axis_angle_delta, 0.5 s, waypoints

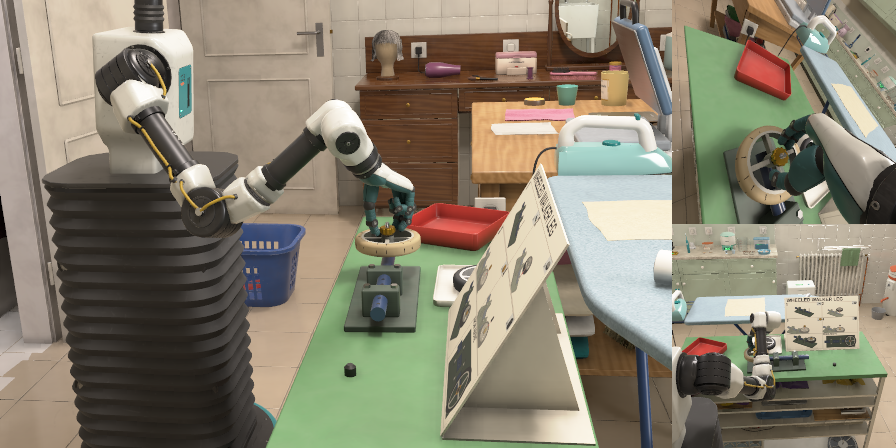R 559 -274 109, -1 0 -100, 71 70 -1, 40, tips 15 19 124, 24 74 125, 6 74 125, -10 41 64, -22 40 58. Base. Camera 726 -1840 588, -16 94 -29, 99 15 -4

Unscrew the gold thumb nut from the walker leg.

position: 0.0 0.1 0.0; rotation: -0.01 -0.01 -1.00 58.8; thumb: 0.0 0.0 0.0; index: 0.0 0.0 0.0; middle: 0.0 0.0 0.0; ring: 0.0 0.0 0.2; little: 0.1 -0.2 0.2
base: 0.0 0.1 0.0
